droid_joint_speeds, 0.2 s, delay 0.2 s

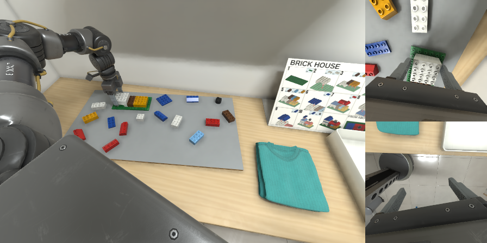R joints 160 65 -135 143 -84 32 121, 312 -409 284, 0 0 -100, 61 -79 0, 110. L joints 100 69 -122 74 -69 9 35, 454 640 54, 0 1 -100, 87 48 1, 74. Torso joints 736. Base. Head 32 51. Camera 115 40 606, 53 33 -78, 53 -85 0

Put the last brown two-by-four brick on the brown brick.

[-0.01, 0.00, 0.00, -0.01, 0.00, 0.00, -0.01, 0.00, 0.18, -0.01, 0.10, 0.16, -0.27, -0.06, 0.21, 0.32, 0.000, 0.000, 0.000, 0.00, 0.00, 0.00]
